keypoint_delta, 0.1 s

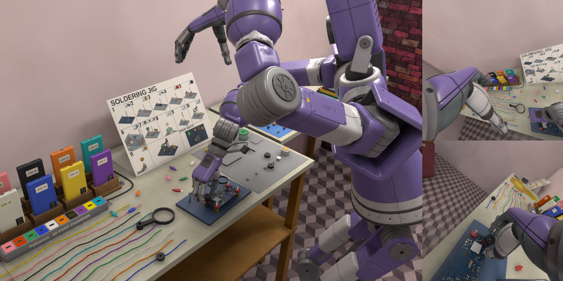R 7 821 1006, 0 100 0, -65 0 -76, 38, tips 15 20 125, 24 74 126, 6 73 125, -10 41 63. L -8 336 948, 0 100 0, 98 0 -19, 96, tips 15 12 123, 21 -106 124, 4 -106 125, -13 -107 122. Base. Camera 877, 1 52 85, 100 -3 0

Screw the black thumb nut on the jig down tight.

R500500500t500500500i500500500m500500500r500499503 L500500500
